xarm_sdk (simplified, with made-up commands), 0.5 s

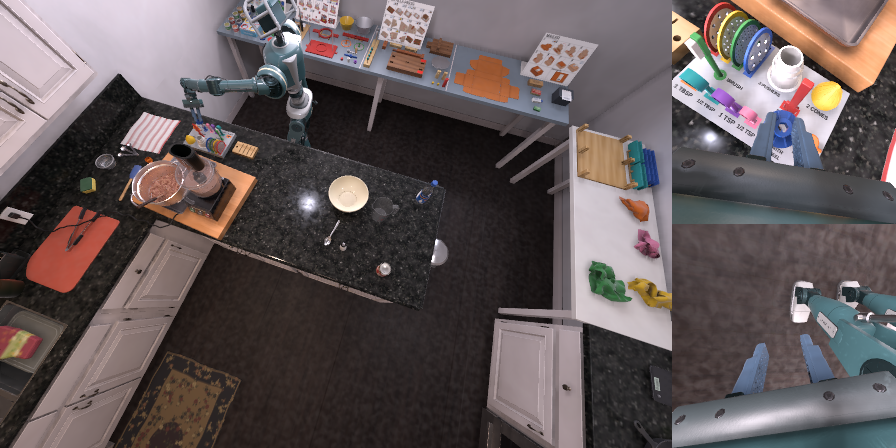R 3 -335 478, -8 26 -96, -21 94 27, 40. L 576 379 1040, -14 63 -77, 98 22 0, 21. Base. Camera -513 1388 2273, 3 -33 -94, -99 -16 2
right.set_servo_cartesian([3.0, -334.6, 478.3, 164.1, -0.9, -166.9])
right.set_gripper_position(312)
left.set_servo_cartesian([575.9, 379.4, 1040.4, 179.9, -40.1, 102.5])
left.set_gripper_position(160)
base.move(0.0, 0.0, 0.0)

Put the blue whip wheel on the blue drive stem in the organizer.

right.set_servo_cartesian([2.9, -334.5, 478.1, 164.0, -0.9, -166.9])
left.set_servo_cartesian([572.3, 379.0, 1037.2, 180.0, -40.0, 102.4])
left.set_gripper_position(91)
base.move(-0.3, -0.2, 0.0)
